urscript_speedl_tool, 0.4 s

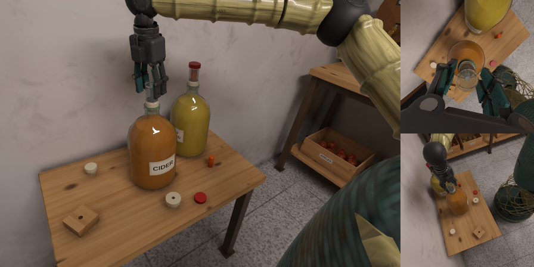R -118 288 628, 4 100 6, 87 -1 -49, 52. Camera 656, 6 57 82, 99 -10 0

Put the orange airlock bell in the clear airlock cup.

speedl(in_tool([0.005, 0.000, -0.081, 0.02, 0.00, 0.00]), a=5)
rq_move(136)
